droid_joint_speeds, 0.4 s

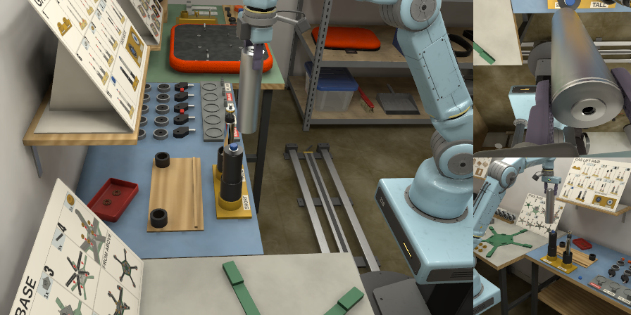R joints 17 27 27 59 -51 118 -45, 589 -19 444, -1 1 -100, 20 -98 -1, 49. Torso joints 470. Camera 740 858 848, -11 -80 -59, -99 10 6

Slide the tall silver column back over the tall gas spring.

[0.13, 0.23, -0.14, -0.42, -0.18, 0.26, -0.49, 0.46, 0.000]
